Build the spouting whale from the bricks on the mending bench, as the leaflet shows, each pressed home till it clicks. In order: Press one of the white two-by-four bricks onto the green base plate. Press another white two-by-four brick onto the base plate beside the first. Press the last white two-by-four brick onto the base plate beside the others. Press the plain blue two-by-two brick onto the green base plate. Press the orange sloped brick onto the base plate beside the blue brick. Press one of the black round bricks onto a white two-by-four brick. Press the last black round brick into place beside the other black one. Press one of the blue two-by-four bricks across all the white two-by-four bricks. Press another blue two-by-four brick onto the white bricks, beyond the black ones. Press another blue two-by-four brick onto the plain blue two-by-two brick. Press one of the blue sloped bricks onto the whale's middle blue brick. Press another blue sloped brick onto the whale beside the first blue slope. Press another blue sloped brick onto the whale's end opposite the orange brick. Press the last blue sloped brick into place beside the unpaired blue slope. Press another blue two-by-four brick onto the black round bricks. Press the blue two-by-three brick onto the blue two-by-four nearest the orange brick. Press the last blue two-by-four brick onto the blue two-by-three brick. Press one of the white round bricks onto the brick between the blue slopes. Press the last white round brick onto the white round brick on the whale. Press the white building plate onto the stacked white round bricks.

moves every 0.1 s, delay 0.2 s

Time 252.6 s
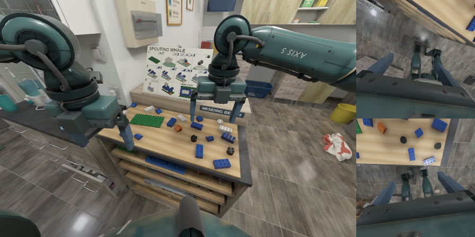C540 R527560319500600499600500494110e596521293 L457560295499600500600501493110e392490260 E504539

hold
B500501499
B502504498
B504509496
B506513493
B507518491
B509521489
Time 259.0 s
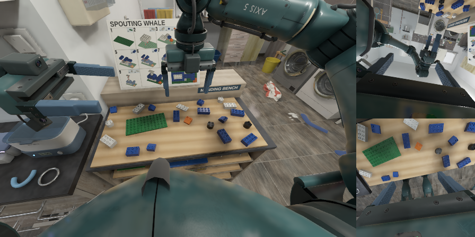C549 R508556324500600499599500514110e580517313 L466531300597509521478511597110e369518227 E493548

L497499505
hold
L500500500
hold
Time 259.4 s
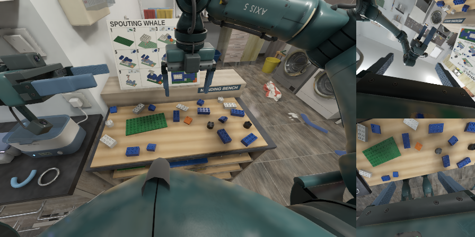C549 R508556324500600500599500514110e580517313 L464529305595501531470527592110e369521226 E493548

L500500500500500500500
L500500501
L498499503498498499500
L494498507495495497500e500500496
L490497511493492494500
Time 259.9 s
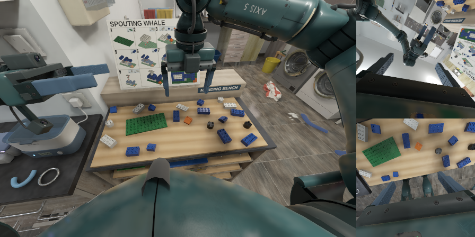C549 R508556324500600500599500514110e580517313 L463529305595500531470528591110e369521226 E493548

L486497515490490492500
L482497519487488490500
L478497522484486488500e499511493
L475499524481484485500e498514491
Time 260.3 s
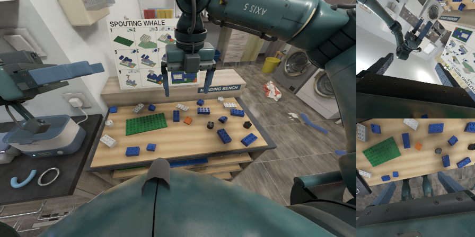C549 R508556324500600500599500514110e580517313 L459528310591496542463541583110e368523224 E493548

L472501525479483482500e498516491
L470504526477483479500
L469509526475483475500
L470514525473484472500
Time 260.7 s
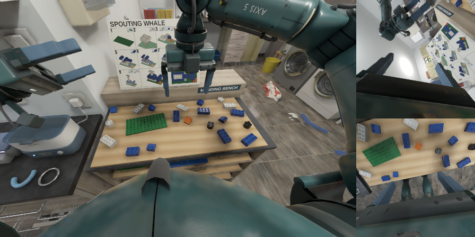C549 R508556324500600500599500514110e580517313 L446528322574492566461575553110e367531220 E493548

L473519524470485470500
Re500500500 L478525522468486469500
L487531520467488468500e501531510
L495538517465489467500e502530515
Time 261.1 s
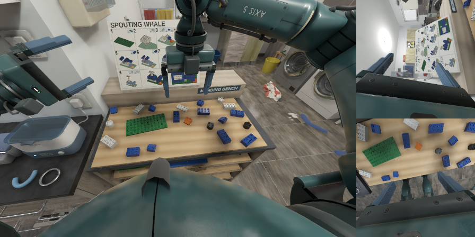C549 R508558324500600499599500514110e581519313 L436536331557495582487598516110e367541220 E493548

L505537513465491468500e503523519
L516542508463492469500e505523525
L525543503462494472500e506518529
L533544497461496475500e507514532
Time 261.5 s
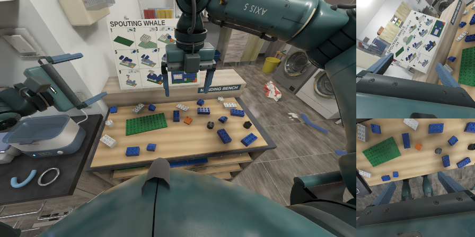C549 R508556324500600500599500514110e580517313 L436552338546518587540584462110e369553229 E493548

L538543490461496479500e508511534
L541540483461496485500e509506537
L541537477462497490500e510502538
L536534472463497495500e511497537
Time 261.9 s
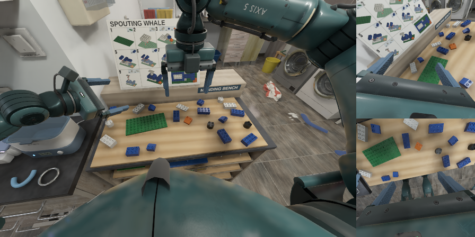C549 R508556324500600500599500514110e580517313 L451570334551548571563536431110e372558243 E493548

L530532468465496500500e511492536
L522528466468496505500e512489534
L515525464471495509500e512486532
L507520466474494512500e511483529
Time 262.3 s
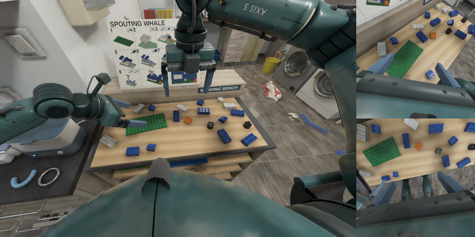C549 R508556324500600500599500514110e580517313 L463582323550574546568501426110e375556254 E493548

L500517468477494514500e511482526
L495513472481494515500e512482523
L491510475485494516500e511482520
L488507479488494516500e510483517
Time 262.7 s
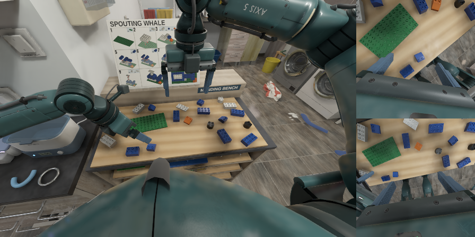C549 R508556324500600500599500514110e580517313 L465591308529594516576488436110e381548269 E493548

L487504482490494515500e509485514
L488501486492495513500e509486512
L490501490495496510500e506489508
L492501494497497507500e504493505
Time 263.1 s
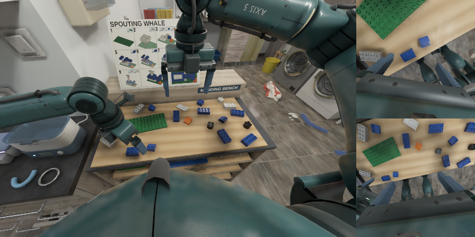C549 R508557324500600500599500514110e580517313 L460593300507600503583496445110e385542275 E493548

L495500496498499505500e503495504
Le503497503
hold
hold
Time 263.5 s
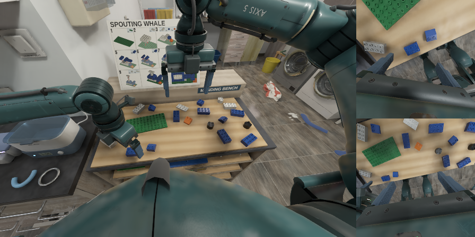C549 R508557324500600499599500514110e580517313 L458593298500600500585500447110e386540277 E493548

R505502504500501500464 L499494503501499499460
R511504508 L499486506502499498460
R520507514500501500500 L499478513503499498460
R528509519500502500500 L498471521503499498460
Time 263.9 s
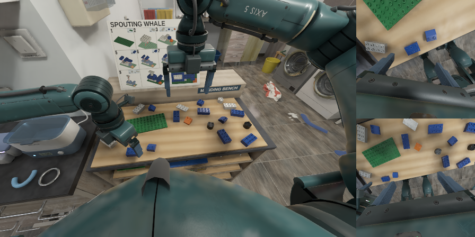C549 R510558326500600500599500513099e582518313 L458591299501600501585500447097e386538276 E493548

R536513525500502500500 L496465531504498498460
R542516529500502500500 L495461537504498497463
R543518530 L495463541504499498500
R543519530500502500500 L494465545504499498500
